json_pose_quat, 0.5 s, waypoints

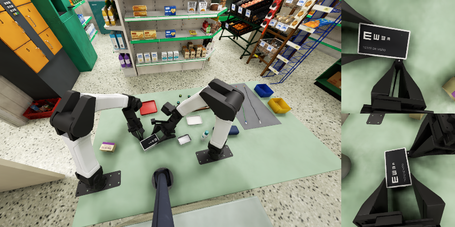R 217 4 847, -25 64 -73, 93 38 1, 60. L 239 86 837, -35 -10 -93, -29 96 0, 16. Camera -87 -17 1458, 60 -14 -79, -23 -97 0
{"right": {"position": [0.217, 0.004, 0.847], "rotation": [0.305, -0.518, -0.771, -0.209], "gripper": 0.060}, "left": {"position": [0.239, 0.086, 0.837], "rotation": [0.182, 0.143, -0.972, 0.024], "gripper": 0.016}}

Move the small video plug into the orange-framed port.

{"right": {"position": [0.218, 0.004, 0.847], "rotation": [0.303, -0.520, -0.771, -0.209], "gripper": 0.050}, "left": {"position": [0.322, 0.092, 0.834], "rotation": [0.018, 0.157, -0.986, 0.047], "gripper": 0.006}}
